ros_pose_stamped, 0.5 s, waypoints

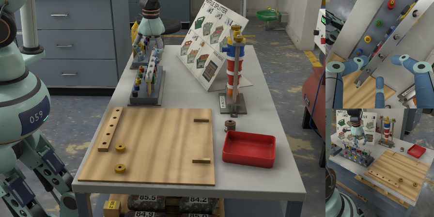R 336 336 146, -4 1 -100, 91 42 -3, 51, tips 0 -33 147, 29 17 147, -29 17 147. Base. Camera 861 -841 634, -34 81 -48, 93 37 -3
pose: {position: {x: 0.3362, y: 0.3361, z: 0.1463}, orientation: {x: -0.538, y: -0.843, z: 0.007, w: 0.017}}
gripper: {position: 0.0513}
thumb: {thumb_x: 0.0000, thumb_y: -0.0334, thumb_z: 0.1466}
index: {index_x: 0.0294, index_y: 0.0169, index_z: 0.1468}
middle: {middle_x: -0.0289, middle_y: 0.0170, middle_z: 0.1470}
base: {forward: 0.0000, left: 0.0000, turn_left: 0.000}

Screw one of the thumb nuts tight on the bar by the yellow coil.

pose: {position: {x: 0.3792, y: 0.1458, z: 0.1446}, orientation: {x: -0.267, y: -0.964, z: 0.001, w: 0.013}}
gripper: {position: 0.0411}
thumb: {thumb_x: 0.0000, thumb_y: -0.0286, thumb_z: 0.1465}
index: {index_x: 0.0250, index_y: 0.0143, index_z: 0.1468}
middle: {middle_x: -0.0246, middle_y: 0.0141, middle_z: 0.1470}
base: {forward: -0.0001, left: -0.0001, turn_left: 0.000}
